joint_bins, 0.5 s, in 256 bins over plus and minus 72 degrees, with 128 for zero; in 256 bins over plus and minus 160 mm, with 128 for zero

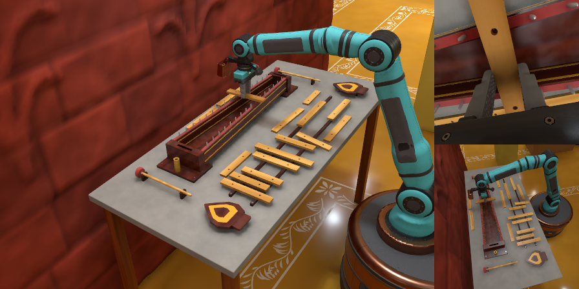R joints 29 18 84 0 77 1, 745 -372 884, 0 0 -100, 50 87 0, 29. Base. Camera 643 1367 1800, 11 -82 -56, -99 -10 -5

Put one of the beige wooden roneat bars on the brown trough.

128 128 131 128 125 129 1 128 128 128
